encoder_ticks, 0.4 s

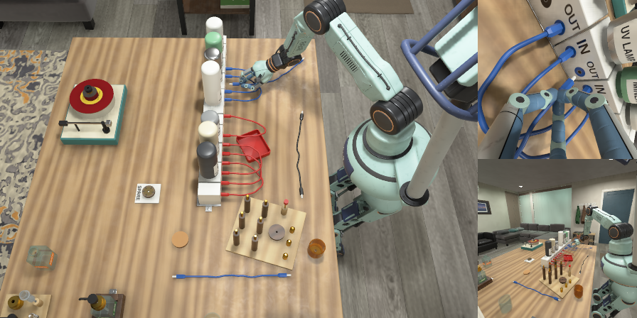R joints 51 54 103 -70 -43 86, 455 -380 48, 73 2 -68, 36 -85 37, 0, tips 0 -7 145, 4 4 143, -8 7 146. Torso joints 285. Base. Camera 462 810 1469, 1 -50 -87, -100 0 0
2629,2662,3224,1254,1556,3023,0,0,-7,145,4,4,143,-8,7,146,285,0,0,2048

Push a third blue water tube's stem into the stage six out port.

2623,2662,3213,1248,1554,3033,0,0,6,137,-2,-1,138,8,-4,134,285,0,0,2048
